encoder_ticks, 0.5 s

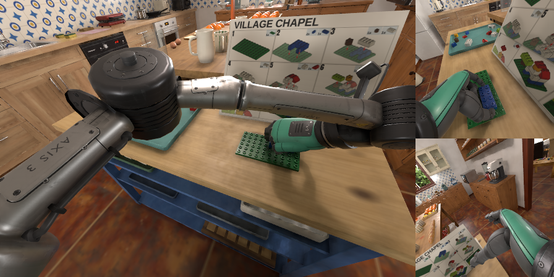R joints 43 109 32 119 -89 82 -65, 465 -318 426, 72 43 -54, 50 -86 -1, 96, tips 15 -12 123, 21 106 124, 4 106 125, -13 107 122, -28 104 102. L joints 117 -5 -99 83 -112 113 -9, 551 -70 30, 43 -8 -90, -16 -99 1, 39, tips 15 -10 124, 16 -84 125, 7 -45 63, -10 -43 56, -22 -42 51. Torso joints 107. Base. Head 16 26. Camera 228 25 336, 68 25 -69, 26 -96 -9
2539,3290,2415,3399,1037,2984,1307,96,15,-12,123,21,106,124,4,106,125,-13,107,122,-28,104,102,3381,1993,924,2989,779,3334,1949,39,15,-10,124,16,-84,125,7,-45,63,-10,-43,56,-22,-42,51,107,0,0,2048,2229,2343

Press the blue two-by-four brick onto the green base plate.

2539,3291,2415,3398,1038,2985,1306,96,15,-12,123,21,106,124,4,106,125,-13,107,122,-28,104,102,3386,1994,929,2988,784,3338,1946,45,15,-5,124,16,-89,125,7,-44,65,-10,-42,57,-22,-41,52,107,0,0,2048,2228,2344
